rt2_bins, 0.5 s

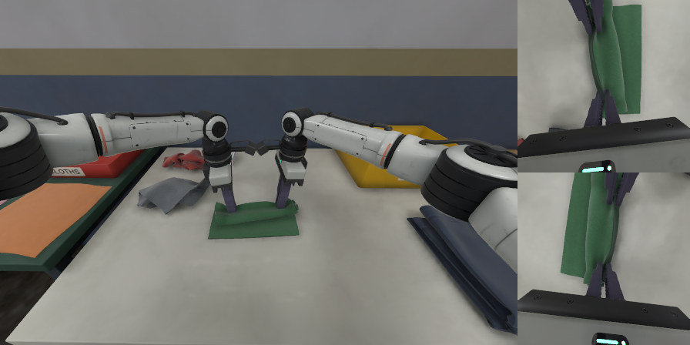R 590 -67 28, 0 10 -100, 99 13 1, 8. L 571 82 29, 2 -10 -100, -99 -13 -1, 7. Base. Head 0 36. Camera 156 0 451, 81 0 -58, 0 -100 0

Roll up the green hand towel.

0 126 128 129 129 123 128 240 127 128 129 129 123 129 247 128 128 128 128 128
